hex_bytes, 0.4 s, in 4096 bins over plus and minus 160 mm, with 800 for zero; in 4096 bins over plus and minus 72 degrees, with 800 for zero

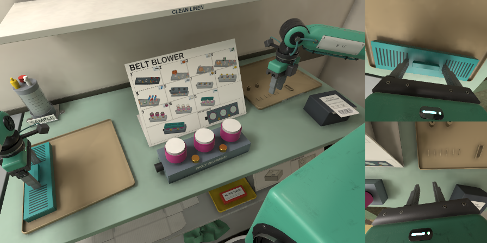R 335 489 662, 0 100 -1, 83 0 56, 34. L -487 568 364, 0 100 0, 45 0 -89, 90. Base. Camera 610, -3 70 71, 100 4 0

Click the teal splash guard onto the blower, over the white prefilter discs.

800800800800800800B067FF8078107FE8007F28C4800800800
